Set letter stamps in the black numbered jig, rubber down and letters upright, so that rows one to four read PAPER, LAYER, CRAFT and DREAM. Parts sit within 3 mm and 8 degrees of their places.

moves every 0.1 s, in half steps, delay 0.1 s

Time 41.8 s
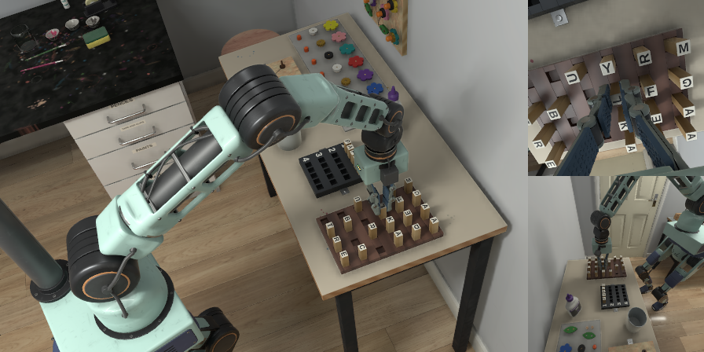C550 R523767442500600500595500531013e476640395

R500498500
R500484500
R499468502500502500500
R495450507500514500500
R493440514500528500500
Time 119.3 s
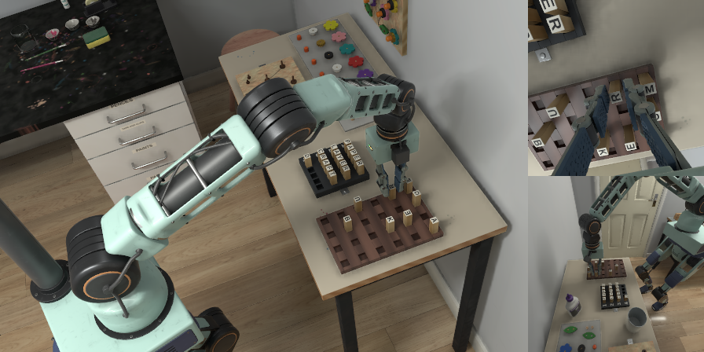C550 R530767454500600500595500530022e480650400

R500500500
hold
hold
R499500502
R498502503
R498502503
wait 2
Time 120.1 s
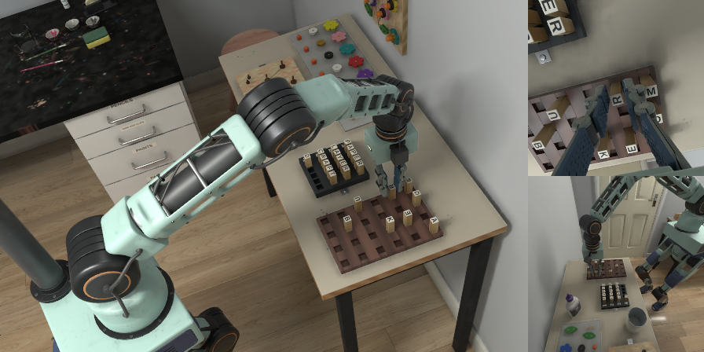C550 R530768454500600500595500530022e480651400

R500500500500500500485
hold
hold
hold
hold
hold
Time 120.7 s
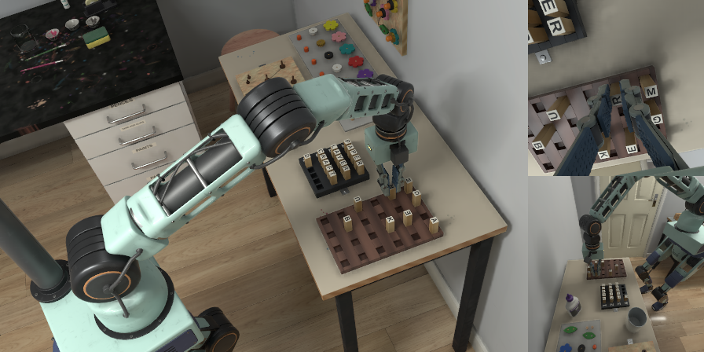C550 R530768454500600500595500530013e480651400

R500496500
R500484500
R499468502500504500500
R492450504500518500500
R482438509500536500500
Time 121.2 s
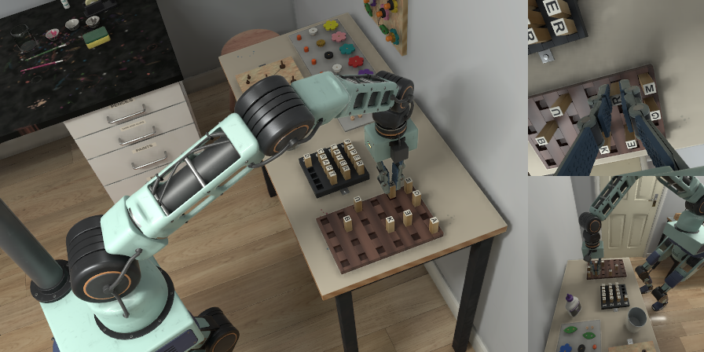C550 R530764455500600500596500529013e480649400

R467444516500562500500e469454506
R455458523500586500500
R449478528499602502500
R446492528499608502500
R445500527498612499500
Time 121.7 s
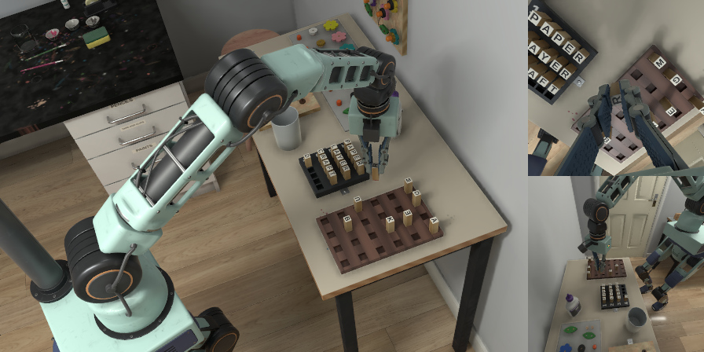C550 R522752459501600501597500477013e471637403

R445500527498612499500
R443500529500612500500
R443500529500612500500
R445498530498612499500
R445500530498612499500
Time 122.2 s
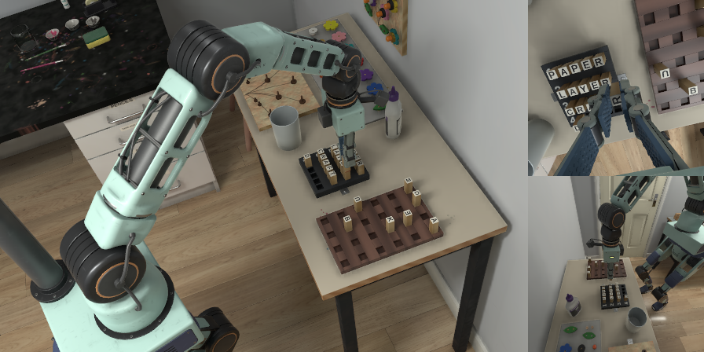C550 R505752467500600501519501402013e457631415

R446500528500612500500
R445502527500612500500
R446514526500606500500e454500534
R451526525498598499500e461508536
R466536518498574499500
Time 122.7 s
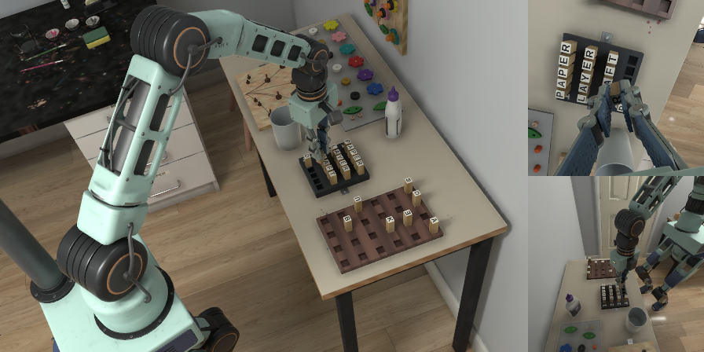C550 R490753475500600501426500433013e443629425

R476540513500550500500
R488536506501526498500
R494526501500510500500
R500514500
hold
